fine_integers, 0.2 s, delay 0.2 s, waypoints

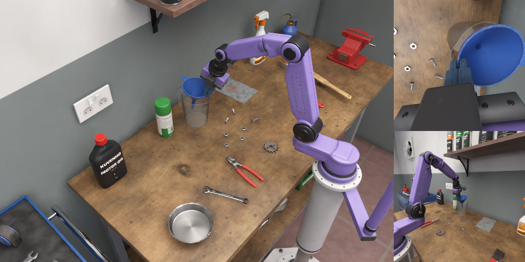R 432 -331 185, 25 -16 -96, 80 -53 30, 5. Camera 494 779 1101, -1 -70 -71, -100 4 -3
43182,-33087,18541,25265,13596,2042,466

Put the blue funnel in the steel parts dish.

42750,-29836,26909,25261,13569,2041,0
